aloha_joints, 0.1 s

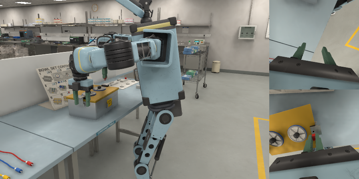R joints 106 41 -101 133 88 -82 115, 304 -140 196, 0 0 -100, -39 -92 0, 11. L joints 103 69 -103 123 85 -80 -58, 361 320 166, 0 0 -100, -92 39 0, 56. Torso joints 506. Base. Camera 128 1250 510, -2 -96 -28, -100 2 1
[1.798, 1.197, -1.803, 2.150, 1.485, -1.401, -1.010, 0.51, 1.843, 0.709, -1.755, 2.324, 1.535, -1.430, 2.013, 0.10, 0.506, 0.000, 0.000, 0.000]

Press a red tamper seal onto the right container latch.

[1.797, 1.197, -1.803, 2.149, 1.485, -1.400, -1.011, 0.51, 1.837, 0.698, -1.757, 2.318, 1.528, -1.426, 2.020, 0.00, 0.506, 0.000, 0.000, 0.000]
